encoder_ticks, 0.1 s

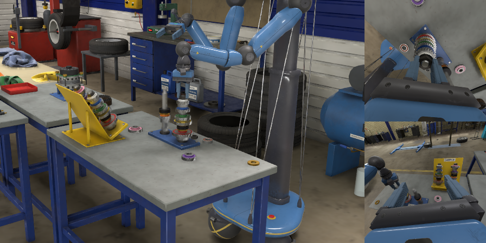R joints 49 3 141 61 -92 148, 459 -356 494, 91 28 -31, 30 -95 0, 94. L joints -26 40 63 0 -103 -116, 604 -34 252, 0 0 -100, 63 -78 0, 31. Torso joints 805. Base. Camera 2038 1685 815, -61 -73 -30, -77 64 1
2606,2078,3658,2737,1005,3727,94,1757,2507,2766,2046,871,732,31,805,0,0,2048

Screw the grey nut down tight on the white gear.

2605,2079,3657,2737,1005,3727,94,1757,2509,2763,2046,873,721,48,805,0,0,2048
